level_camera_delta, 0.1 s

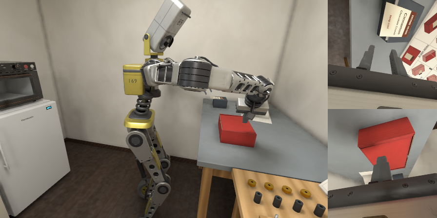R 381 275 667, 15 85 51, -96 0 27, 0. L 382 285 1301, 50 86 -14, 83 -51 -22, 36. Base. Camera 418, 1 32 95, 100 -2 0

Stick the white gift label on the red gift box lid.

R500500500500500500501 L508515549496500486500 B500500500
